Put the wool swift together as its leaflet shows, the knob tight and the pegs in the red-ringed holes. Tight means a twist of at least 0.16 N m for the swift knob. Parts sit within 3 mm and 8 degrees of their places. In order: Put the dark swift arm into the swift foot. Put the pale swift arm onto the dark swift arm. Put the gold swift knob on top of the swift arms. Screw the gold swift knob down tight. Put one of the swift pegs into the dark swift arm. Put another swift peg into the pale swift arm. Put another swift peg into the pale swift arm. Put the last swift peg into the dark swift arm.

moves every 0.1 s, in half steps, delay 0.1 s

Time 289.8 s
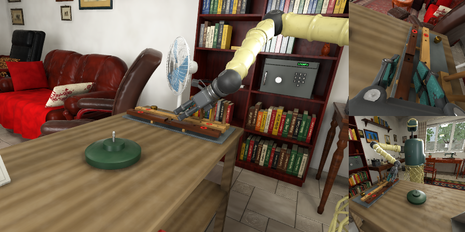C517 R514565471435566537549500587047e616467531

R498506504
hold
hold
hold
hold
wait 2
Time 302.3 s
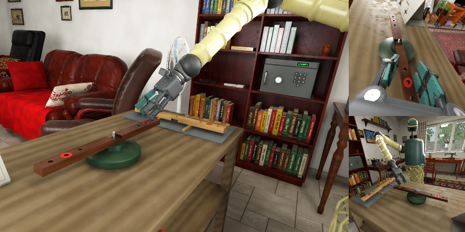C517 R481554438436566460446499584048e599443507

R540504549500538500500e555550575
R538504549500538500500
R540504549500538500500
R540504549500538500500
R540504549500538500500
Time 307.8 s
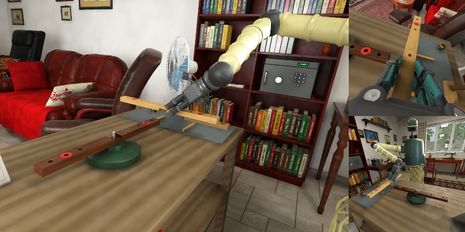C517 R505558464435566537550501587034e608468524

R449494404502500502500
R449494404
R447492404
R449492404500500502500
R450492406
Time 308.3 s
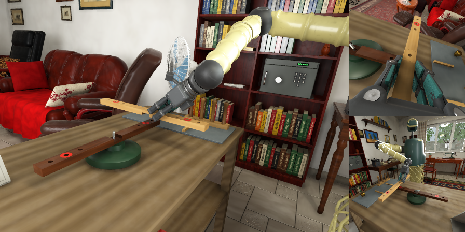C517 R489555436435566538550500586034e589470504

R452494408502500502500
R454496414
R459500423500500502500
R464502435
R471504444
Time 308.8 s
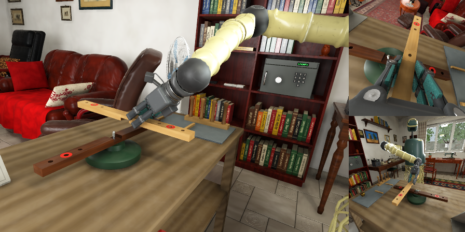C517 R476554412435566539551499586034e576473482

R478506456
R483506467
R488504479
R495504486
hold
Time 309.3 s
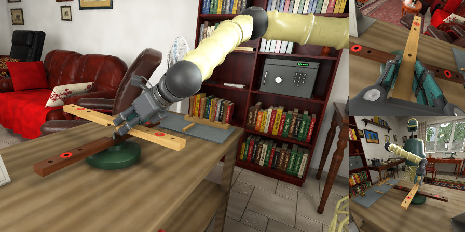C517 R470555402435566539551500586034e571476471

hold
R500500500
hold
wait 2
R496512504
R493522509500500498500
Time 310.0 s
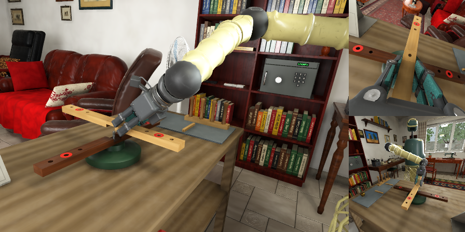C517 R469555401435565538551500586034e571476471

R493524507
R498518502
R502512500
R502508500
R500506500
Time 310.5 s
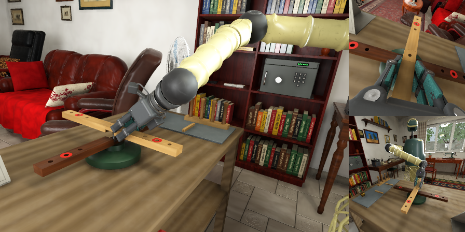C517 R468560402436566538551500586034e571479471

hold
hold
hold
hold
R500504500
R498506500
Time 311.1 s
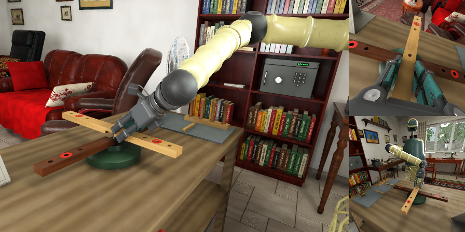C517 R468561402436566538551500586034e571480471

R500510500
R500512500
R502514500
R500500500
hold
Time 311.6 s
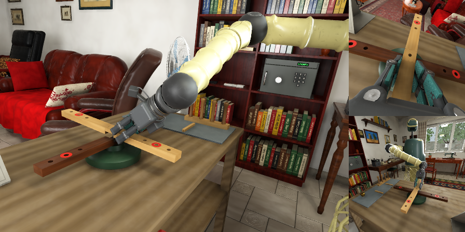C517 R468562402435565539551500586034e571481470

R500498500500500500500
hold
hold
hold
R502500498498500498500
R504496498495500494500
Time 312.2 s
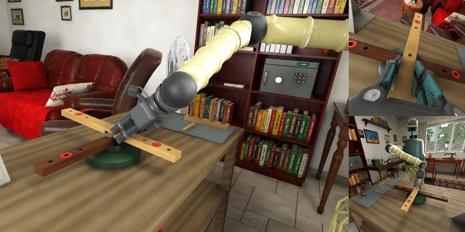C517 R468562402435566538551499586034e571480470

R504496498495500494500
R502504498498500496500
R500512498
R500514498
R502512500
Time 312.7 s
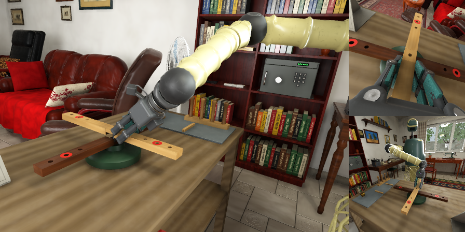C517 R468562402438569537551500586034e571481471

R502512500
R502516500
R502514498
R502510498
R502514498
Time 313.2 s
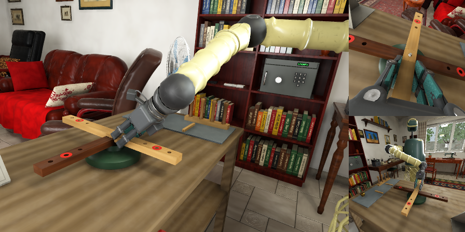C517 R468565402438569537551500586034e571483471

R500500498
R502490500500500500500
R502492500
hold
hold
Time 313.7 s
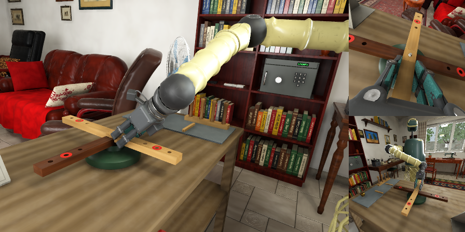C517 R468565402438569537550500586034e571483471

hold
hold
R500500500
R498502500
R498502500500500500500
hold
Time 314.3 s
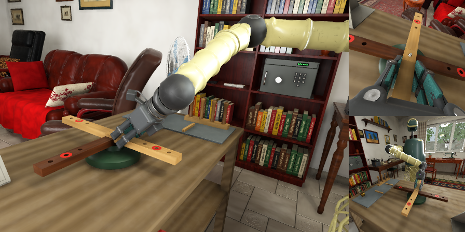C517 R468566402438569537551500586034e571483471

R500502500
R502504500
R502508500
R500512500
R500514500
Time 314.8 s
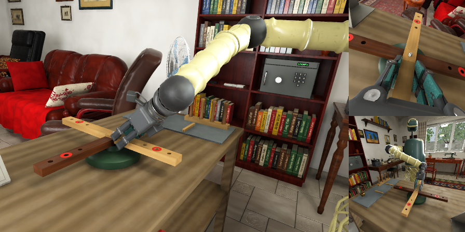C517 R468567402438569537551500586034e571483471

R502510498
hold
hold
R500504500
hold
R500502500
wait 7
R500502500500500500514
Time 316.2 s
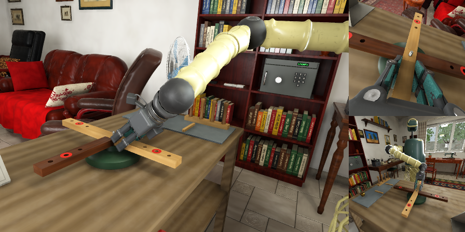C517 R468568402438569537551500586034e571484470

hold
hold
hold
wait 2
R506480495
R512458495500500498508
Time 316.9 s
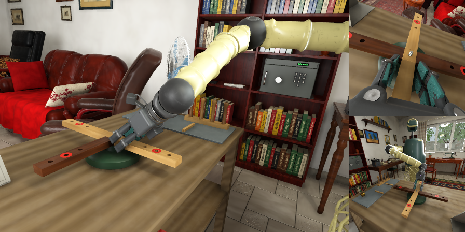C517 R468568402438569537551500586048e571484470

R516436503
R518432519498500496500
R513452553495500490500
R508478586493500485500
R503494604490500481500
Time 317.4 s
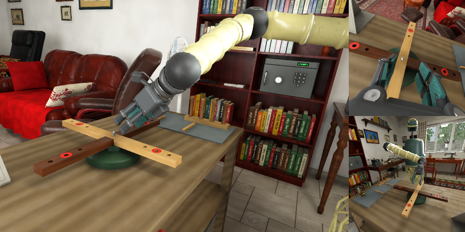C517 R472553406440572535550500586056e574475478

R502498612488500481500
R504500610488500481500
R504500610488500481500
R502500610488500481500
R502500612490500481500
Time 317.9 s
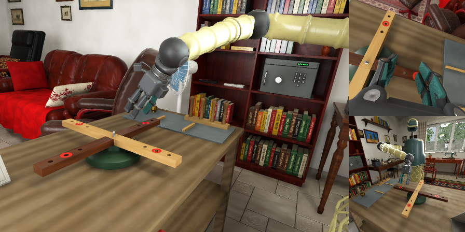C517 R473552435454584527550500587056e585474499

R504500612490500481500
R503498608490500483500
R501498608488500483500e534514543
R502500610488500481500e531518537
R504502612490500481500
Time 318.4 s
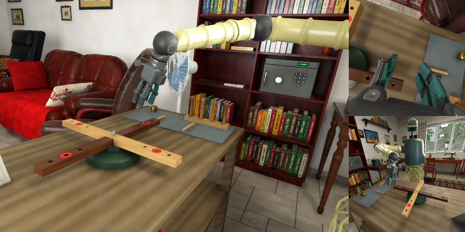C517 R474551465469593518550500587056e595476512

R504498610490500481500
R503498608490500481500
R501498608490500483500
R501500608490500483500
R503500608490500483500
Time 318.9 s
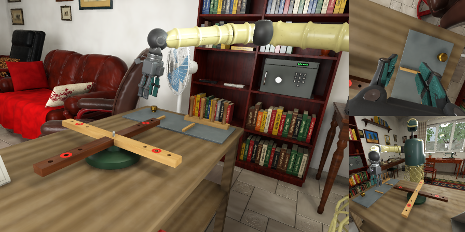C517 R475550496486599508549500587056e599480518

R503502602493502485500
R504504590495500486500
R503512578497500490500
R502516566
R501518554502500498500
